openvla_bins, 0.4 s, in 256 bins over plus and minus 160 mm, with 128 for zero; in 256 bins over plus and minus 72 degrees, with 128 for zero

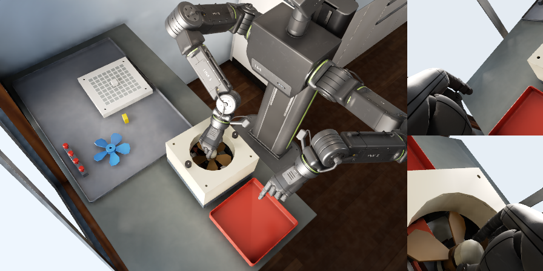R 30 59 1162, -4 51 86, -54 71 -45, 15, tips 13 20 105, 12 59 105, 6 37 55, -8 34 50, -18 33 45. L 199 148 918, -5 52 85, 88 -38 28, 61, tips 13 11 103, 13 -89 104, 5 -36 63, -8 -33 56, -18 -33 50. Base. Camera 1138, 5 -52 -85

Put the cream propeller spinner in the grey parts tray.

128 128 128 132 91 68 1 128 128 128 128 128 128 128 129 127 128 129 127 128 129 128 128 128 128 128 128 128 192 128 128 128 128 128 128 128 128 128 128 128 128 128 128 128 128 128 128
